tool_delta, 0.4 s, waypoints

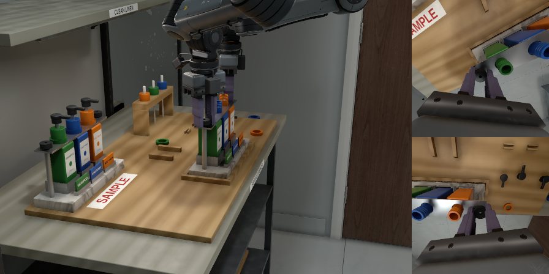R 63 410 1482, 0 100 0, 7 0 100, 25. L -5 411 1256, 0 100 0, 82 0 58, 25. Base. Camera 580, 0 34 94, 100 0 0

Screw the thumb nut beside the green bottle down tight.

R500500500500500500510 L501499500500500500510 B500500500
